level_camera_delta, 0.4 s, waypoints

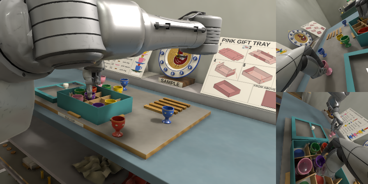R -170 270 836, 0 100 0, -12 0 99, 28, tips 14 20 134, 16 81 135, 7 47 73, -11 45 66. L -191 274 1143, 23 97 -4, -96 23 15, 0, tips 17 -43 134, 18 -57 136, 7 -48 77, -11 -44 68. Camera 349, 2 29 96, 100 -7 0

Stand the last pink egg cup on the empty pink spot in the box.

R509457497500501500502t500498500i500503500m500500506r500499505 L502441493t501489496i502512496m500500495r500500495
